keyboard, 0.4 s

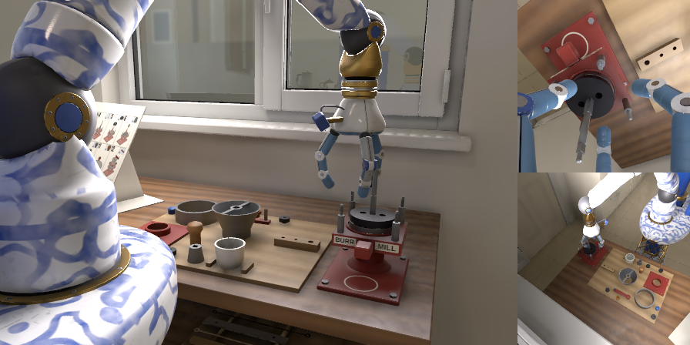R 169 189 729, 0 100 0, -13 0 99, 69, tips 0 -42 146, 37 21 147, -37 21 146. Camera 352, 0 23 97, 100 0 0

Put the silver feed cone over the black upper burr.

> a94 f8 w5 x33 thumb 0 11 0 index -11 -6 -1 middle 10 -6 -1
